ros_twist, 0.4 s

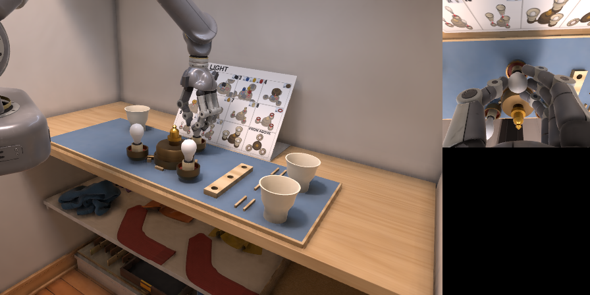R 630 197 115, 0 0 -100, 28 -96 0, 36, tips 0 -28 175, 30 19 176, 0 32 179, -30 19 176. Base. Camera 77 -646 440, 57 73 -38, 80 -60 6

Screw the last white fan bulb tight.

twist: {linear: {x: 0.006, y: 0.002, z: -0.001}, angular: {x: 0.00, y: 0.00, z: -1.51}}
gripper: {position: 0.021}
thumb: {thumb_x: 0.000, thumb_y: 0.000, thumb_z: 0.000}
index: {index_x: 0.000, index_y: 0.000, index_z: 0.000}
middle: {middle_x: 0.000, middle_y: 0.000, middle_z: 0.000}
ring: {ring_x: 0.000, ring_y: 0.000, ring_z: 0.000}
cmd_vel: {linear: {x: 0.000, y: 0.000}, angular: {z: 0.000}}
